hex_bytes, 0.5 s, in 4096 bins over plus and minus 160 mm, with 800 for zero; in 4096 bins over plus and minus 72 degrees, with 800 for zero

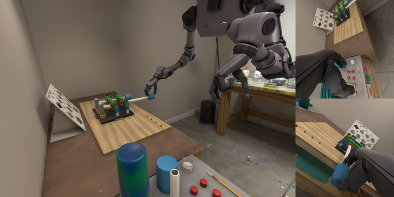R 10 355 1146, -10 99 -6, -84 -11 -52, 49, tips 14 15 124, 23 79 125, 5 79 125, -12 43 56, -28 40 50. L 279 168 459, 17 93 -34, 87 -30 -40, 65, tips 15 -7 125, 24 -86 125, 5 -87 125, -11 -40 66, -27 -37 60. Base. Camera 466, -2 32 95, 100 5 0

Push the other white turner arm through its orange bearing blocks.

7D58FE84E800800800A42800800800800800800800800800800800800800800800800800800800800800533800800800800800800800800800800800800800800800800800800
